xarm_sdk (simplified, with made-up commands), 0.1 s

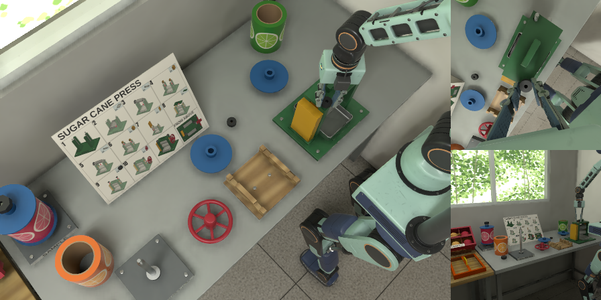R 327 45 1002, 1 0 -100, -66 -75 0, 29. Base. Camera 42 625 1982, 32 -25 -91, -63 -78 -1
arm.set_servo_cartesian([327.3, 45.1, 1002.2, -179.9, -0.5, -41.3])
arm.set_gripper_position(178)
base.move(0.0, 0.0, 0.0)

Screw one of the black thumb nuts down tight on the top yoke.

arm.set_servo_cartesian([327.3, 45.1, 998.2, -179.9, -0.5, -41.3])
arm.set_gripper_position(129)
base.move(0.0, 0.1, 0.0)
